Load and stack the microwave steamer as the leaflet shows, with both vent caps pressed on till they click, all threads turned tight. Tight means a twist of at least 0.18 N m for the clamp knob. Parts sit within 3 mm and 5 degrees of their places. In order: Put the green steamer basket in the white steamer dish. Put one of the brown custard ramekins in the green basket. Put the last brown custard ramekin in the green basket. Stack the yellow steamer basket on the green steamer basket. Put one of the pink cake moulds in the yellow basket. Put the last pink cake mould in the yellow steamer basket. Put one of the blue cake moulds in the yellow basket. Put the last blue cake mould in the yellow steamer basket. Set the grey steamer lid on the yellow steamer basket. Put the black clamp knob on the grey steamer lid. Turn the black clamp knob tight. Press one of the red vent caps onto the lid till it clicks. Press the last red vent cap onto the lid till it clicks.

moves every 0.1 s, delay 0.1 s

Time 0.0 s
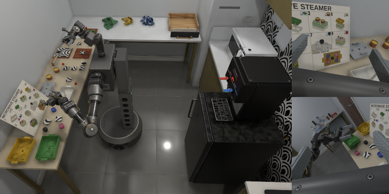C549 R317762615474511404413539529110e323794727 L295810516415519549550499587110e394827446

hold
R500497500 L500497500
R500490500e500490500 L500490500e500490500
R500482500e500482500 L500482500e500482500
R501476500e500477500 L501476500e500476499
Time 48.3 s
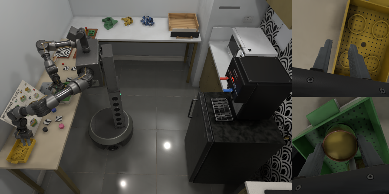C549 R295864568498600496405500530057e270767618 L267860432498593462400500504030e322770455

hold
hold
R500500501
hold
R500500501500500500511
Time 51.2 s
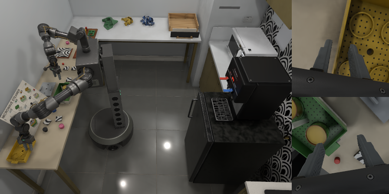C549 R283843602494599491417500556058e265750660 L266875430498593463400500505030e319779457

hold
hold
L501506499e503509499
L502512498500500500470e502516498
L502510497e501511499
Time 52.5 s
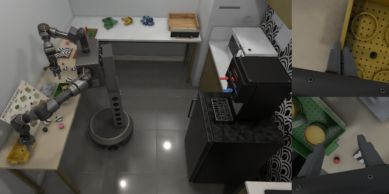C549 R281843606493599491419500559058e265751668 L266874428498593463400500505003e321779455

R484503553498511501500e511504559 L500443502500508500500
R483503554498512502500 L499442501500513500500
R483503553499512502500 L499444500500517500500
R483503552499512502500 L499448500500519500500
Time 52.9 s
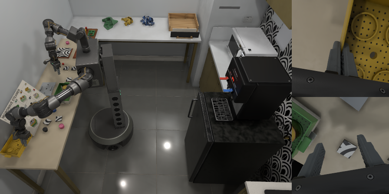C549 R273844628490599489430500571058e271754694 L266850429493593463402500520003e329766451

R482503552499513502500 L498450501500519501500e520474493
R482503554498514503500 L499451505500519501500e520469496
R482503554498514503500 L501453510500519500500e519470498
R483503554499514503500 L504456516500519500500e519474498
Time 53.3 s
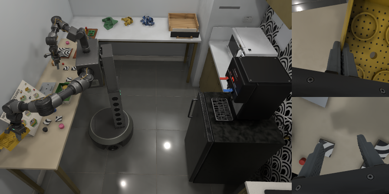C549 R265846650484598489445500583058e284760718 L265829430482593467412500547003e338753449

R483503553499515503500 L505462522500519500500e520476499
R482503553499515503500 L507468526500519501500e520479499
R482503554500515503500 L508472530500519500500e519482499
R482503554500515503500 L509475534500519500500e517482500
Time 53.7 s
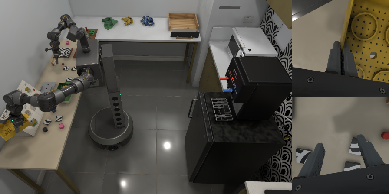C549 R258847673479597491464501593058e299766734 L268814440474593473429500570003e346744449

R482503554499516504500 L509478536501519500500e516485500
R482503554499516504500 L510481536501519500500e515490499
R484503554500516503500 L510481536501519500500e513492499
R486503554501515503500 L509482535501519500500e511490501
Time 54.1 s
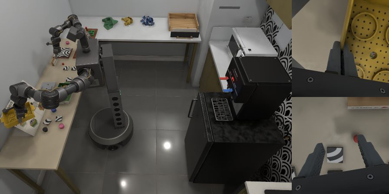C549 R250848696473596495486501599058e311771742 L272805455467593481452501588003e352739449

R489503555501516504500 L509483536501519500500e511486504
R492503556501516504500 L508486537501519500500e509487504
R495503553501515503500 L507489536500518500500e505491503
R498502534500509502500 L505494524500512500500e502496502
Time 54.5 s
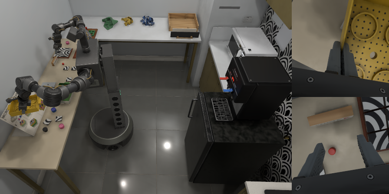C549 R245850720468595503509500600058e320775747 L275798470464593491478501598003e355734450

R499500512
hold
hold
hold
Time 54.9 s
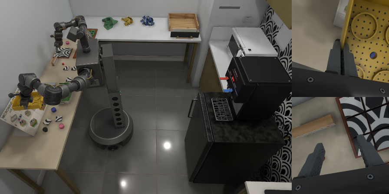C549 R245850725467594504514500599058e322776747 L276797474463593494486501599003e355734451

L500498501501500500500
R500502513501504501500 L501498510501504500500
R500503535501510502500 L503499525501512500500
R500504552500513503500 L504502536500518500500
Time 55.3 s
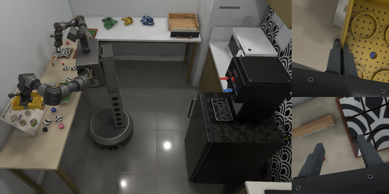C549 R245851729467594507518500598058e324777748 L276797477463593496490500599003e355733451

R501504559500514503500 L504505541500520501500
R502505559501515503500 L503508541501519500500e491498504
R501504557502515503500 L502511539501519500500e489497505
R501503557502514503500 L501513538501520500500
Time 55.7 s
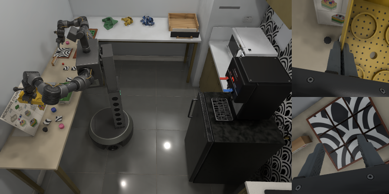C549 R245852753465593514539501592058e329779749 L277800494463593506518501598003e351732453

R501503557502513502500 L501514537501520500500
R501504557502513502500 L501513538501519500500
R500504557502513502500 L502513539501519500500
R500506557502512502500 L502513539501520500500
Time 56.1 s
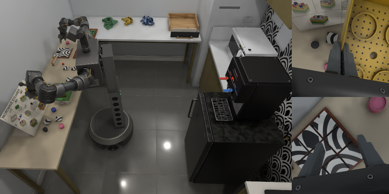C549 R245854778466591523556500583058e326779749 L278806510466593517545501589003e343733456

R500508554502511502500 L501514538501520500500e479499513
R499512546502510502500e474500490 L501514539501519500500e476498516
R497517533502508502500e474505488 L502514539500519500500
R497515520502505501500e481510491 L503514539500520500500
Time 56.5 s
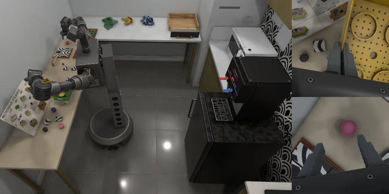C549 R245858799467590530568501573058e316779745 L278812527472593526569501572003e332733462

R499509508e491507496 L503514540501520499500
R499502501 L503514541501519499500
L503514542501519500500
L503515543501519500500
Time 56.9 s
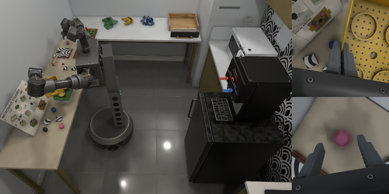C549 R244862802468589532570500571058e313781743 L279819544482593532587500549003e319735472

L502516544501519500500
L502517546500519500500e468508537
L502517547500520500500e469507541
L503518548500519500500e471509543
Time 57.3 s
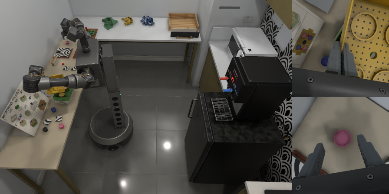C549 R244862802468589532570500571058e313781743 L279826564491593536597500522003e305738487

L503519549501518500500e473513543
L503520543501515500500
L502520533500509500500
L501515520500504499500
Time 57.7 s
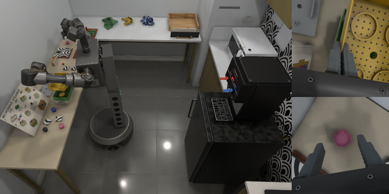C549 R244862802468589532570500571058e313781743 L280835583500593537600501498003e295744504

L501507508
L501501501
hold
hold
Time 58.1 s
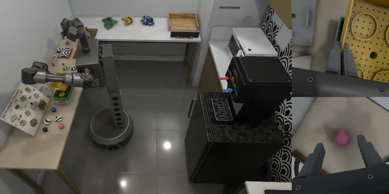C549 R244862802468589532570500571058e313781743 L280838587501593537600500496003e293746506

hold
hold
L500500498
hold
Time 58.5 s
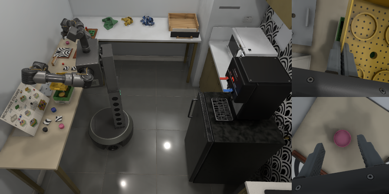C549 R244862802468589532570500571058e313781743 L280838587501593537600500496003e294746506

hold
L501499500
L501499500
L500500498
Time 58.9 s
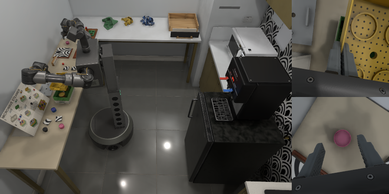C549 R244862802468589532570500571058e313781743 L280838587501593537600500496003e294746506

L498504491
L496510484
L497520486500500499500
L498528494
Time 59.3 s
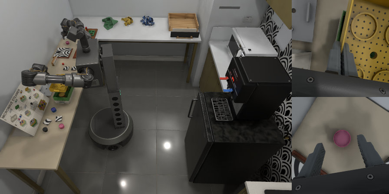C549 R244862802468589532570500571058e313781743 L279843582502593538600500496003e293750502

L500528499
L500522500
L500512500
hold
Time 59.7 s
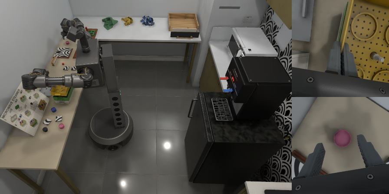C549 R244862802468589532570500571058e313781743 L279852582502593537600499496003e291757503

hold
hold
L501506500
L501511500e498505503
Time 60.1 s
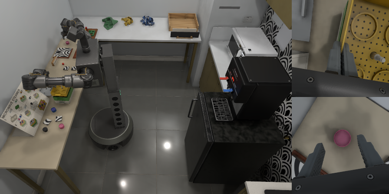C549 R244862802468589532570500571058e313781743 L279853582502593537600500496003e291758503

L501511500
L500507500
L501505500
L501504500
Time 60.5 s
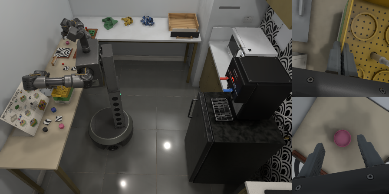C549 R244862802468589532570500571058e313781743 L279857582502593537600500496003e290760504

hold
hold
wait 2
L500501499500500500517
hold
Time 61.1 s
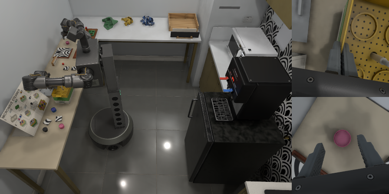C549 R244862802468589532570500571058e313781743 L279858582502593537600500496007e290760504

hold
hold
R499506501 L500491500
R497519503 L500474500
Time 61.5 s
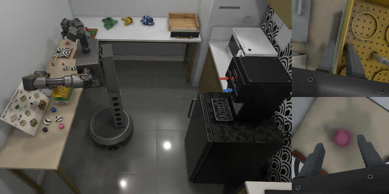C549 R244863802468589532570500571058e313782743 L279857582502593537600500496020e290760504

R496529505 L497466493500497500500
R495532506 L493470481500492500500
R495530505 L490479472500488500500
R496524502 L490487471500484500500
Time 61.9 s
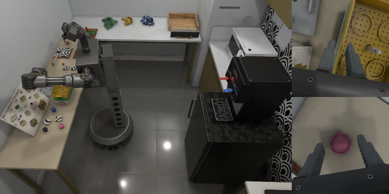C549 R242876805468589532570500571058e304792737 L276844575498593537600500507020e295751496

R498515501 L490492473500482500500
R499507501 L491495475499481500500e510493483
L491496476499481500500
L491496477499481500500
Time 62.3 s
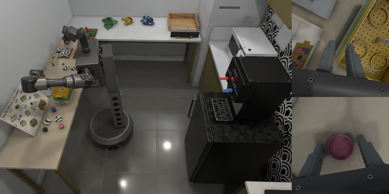C549 R241880805468589532570500571058e301798734 L272842564488593535594500533020e300749488

L493498481500485500500
L497499491500493500500
hold
L500500501
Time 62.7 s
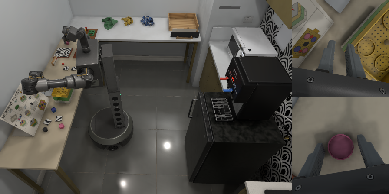C549 R241880805468589532570500571058e301798734 L271841559483593533589500546020e302748485

hold
hold
hold
hold
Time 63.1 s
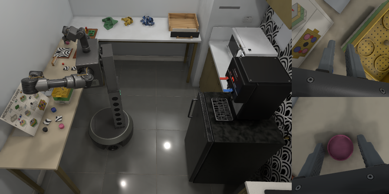C549 R241880805468589532570500571058e301798734 L271841559483593532589500546020e302748485

R501499500
hold
hold
hold
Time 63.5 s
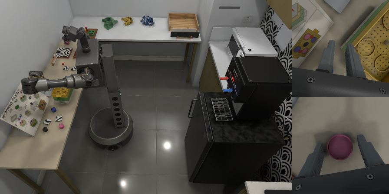C549 R241880805468589532570500571058e302797734 L271841559483593532589500546020e302748485

R500499499500500500480
hold
R500500500
hold
R500497500 L501500497500499500538
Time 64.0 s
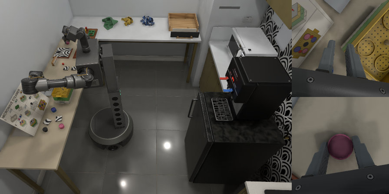C549 R241880805468589532570500571041e302797734 L271841559483593532589500546020e302748485

R500482498 L506503484500495500500
R501467493500500500496 L513505469500490499500
R504462477500499500500 L518506457500486499500e522501468
R504466461500496500500 L520506451499483500500
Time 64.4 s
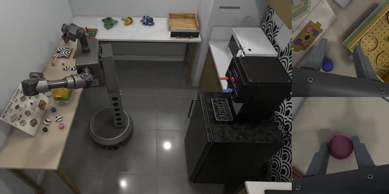C549 R241871803468589532570500571041e310785741 L274843551481593530584499554058e308749476

R504476451500494500500 L520507452499482500500
R504487446499494500500 L519508454499481499500
R503495443499494500500 L517508456499481499500
R503496442499493500500 L517507456499481499500e529512471
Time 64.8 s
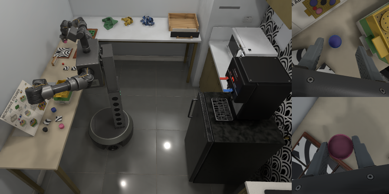C549 R243862782465589530565500576041e325780748 L283846531474594523566500575058e320752461

R504496441499493500500 L517506457499481499500e530513472
R505496441499493500500 L517507457499481499500
R504497441500493500500 L517507457499481498500
R504498442499493499500 L517507458499481498500e535518475
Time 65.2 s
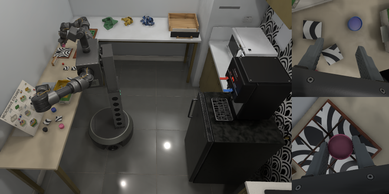C549 R245860758462589526556500583041e330780750 L290849512470594515543500590058e334757450

R504498441499493499500 L517507457499481499500e538518477
R504497441499493499500 L518507456499481499500e539515480
R504496441500492500500 L519507455499481499500e542519481
R504496441499492500500 L520508454499481499500
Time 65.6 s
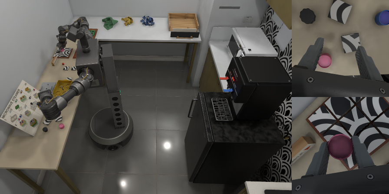C549 R247858733460589522547500588041e324779748 L298851494469595505516500599058e352765441

R505497442499493499500 L520510453500481499500
R504497442500494499500e464492484 L519512453500482499500
R504497443500494499500e459491481 L513518463500486499500
R504496443499494500500e459490478 L507522476499489499500
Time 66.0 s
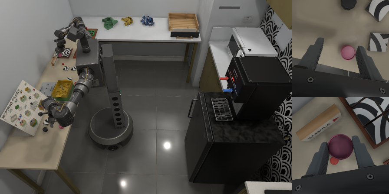C549 R250857708458589518538500592041e310776742 L307856475470595497489499599058e370773436

R503497446499495500500e457487473 L503516488499493499500
R502497453500496499500e457480469 L501505496
R502499472e471484477
R502499489500499500500
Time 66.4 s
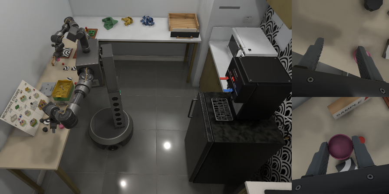C549 R251855687457589515532500595041e294770730 L308862470472596494481500598058e371775436

L500499501
hold
hold
hold
